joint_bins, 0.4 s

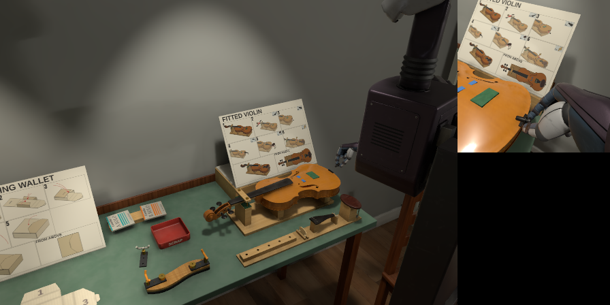R joints 34 76 -85 82 36 11 76, 412 -386 139, 12 44 -89, 98 -17 5, 1, tips 12 30 105, 13 50 106, 6 37 55, -9 35 49, -18 34 44. Torso joints 880. Base. Camera -255 787 903, 66 -57 -49, -65 -76 -1

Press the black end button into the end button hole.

166 93 68 47 76 178 234 0 129 128 128 128 128 128 128 128 128 128 128 128 128 128 128 128 128 128 128
